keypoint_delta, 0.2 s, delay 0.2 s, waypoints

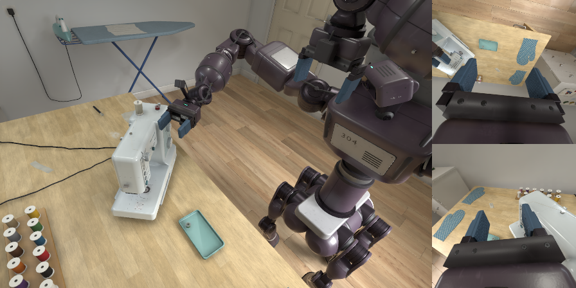R -99 446 583, -45 18 -87, -89 -1 46, 63. L 243 208 459, 0 100 0, 61 0 -79, 94. Camera 786, 6 65 76, 100 -9 0

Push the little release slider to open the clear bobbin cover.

R533538446453439509475449527 L500500500
